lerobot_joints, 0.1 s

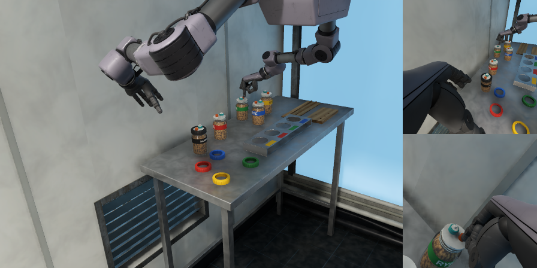R joints 4 27 76 68 -38 -49, 518 -397 132, 26 16 -95, 90 32 30, 0, tips 21 44 80, 20 47 124, 5 43 74, -11 40 66, -27 37 59. L joints -15 64 116 100 -61 -18, 354 329 320, -32 -38 -87, -77 64 0, 96, tips 15 12 123, 26 -105 124, 5 -106 125, -16 -106 122, -40 -102 103. Torso joints 742. Base. Camera -521 1059 687, 63 -67 -39, -75 -66 -7
{"right_j1.pos": 3.7, "right_j2.pos": 26.8, "right_j3.pos": 75.6, "right_j4.pos": 68.3, "right_j5.pos": -37.7, "right_j6.pos": -48.7, "right_grip.pos": 0, "right_thumb_x.pos": 20.9, "right_thumb_y.pos": 44.0, "right_thumb_z.pos": 80.3, "right_index_x.pos": 20.4, "right_index_y.pos": 47.2, "right_index_z.pos": 124.4, "right_middle_x.pos": 5.0, "right_middle_y.pos": 43.4, "right_middle_z.pos": 74.3, "right_ring_x.pos": -11.3, "right_ring_y.pos": 39.6, "right_ring_z.pos": 66.4, "right_little_x.pos": -27.0, "right_little_y.pos": 37.4, "right_little_z.pos": 59.2, "left_j1.pos": -14.7, "left_j2.pos": 64.1, "left_j3.pos": 115.6, "left_j4.pos": 100.1, "left_j5.pos": -60.8, "left_j6.pos": -18.3, "left_grip.pos": 100, "left_thumb_x.pos": 15.1, "left_thumb_y.pos": 12.0, "left_thumb_z.pos": 123.1, "left_index_x.pos": 25.9, "left_index_y.pos": -105.4, "left_index_z.pos": 124.4, "left_middle_x.pos": 5.0, "left_middle_y.pos": -106.2, "left_middle_z.pos": 125.3, "left_ring_x.pos": -16.1, "left_ring_y.pos": -106.3, "left_ring_z.pos": 121.7, "left_little_x.pos": -39.7, "left_little_y.pos": -102.0, "left_little_z.pos": 103.2, "t1.pos": 742.0, "forward.pos": 0.0, "left.pos": 0.0, "turn_left.pos": 0.0}

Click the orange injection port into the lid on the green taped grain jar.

{"right_j1.pos": 3.6, "right_j2.pos": 25.4, "right_j3.pos": 73.0, "right_j4.pos": 67.8, "right_j5.pos": -37.6, "right_j6.pos": -50.5, "right_grip.pos": 0, "right_thumb_x.pos": 21.2, "right_thumb_y.pos": 45.1, "right_thumb_z.pos": 80.5, "right_index_x.pos": 20.4, "right_index_y.pos": 50.8, "right_index_z.pos": 126.3, "right_middle_x.pos": 5.0, "right_middle_y.pos": 43.3, "right_middle_z.pos": 74.2, "right_ring_x.pos": -11.1, "right_ring_y.pos": 39.0, "right_ring_z.pos": 67.0, "right_little_x.pos": -26.9, "right_little_y.pos": 37.4, "right_little_z.pos": 59.2, "left_j1.pos": -15.7, "left_j2.pos": 65.9, "left_j3.pos": 115.9, "left_j4.pos": 101.5, "left_j5.pos": -59.4, "left_j6.pos": -18.7, "left_grip.pos": 100, "left_thumb_x.pos": 15.0, "left_thumb_y.pos": 11.9, "left_thumb_z.pos": 123.1, "left_index_x.pos": 25.9, "left_index_y.pos": -105.4, "left_index_z.pos": 124.4, "left_middle_x.pos": 5.0, "left_middle_y.pos": -106.2, "left_middle_z.pos": 125.3, "left_ring_x.pos": -16.1, "left_ring_y.pos": -106.3, "left_ring_z.pos": 121.7, "left_little_x.pos": -39.7, "left_little_y.pos": -102.0, "left_little_z.pos": 103.2, "t1.pos": 740.4, "forward.pos": 0.0, "left.pos": -0.1, "turn_left.pos": 0.0}
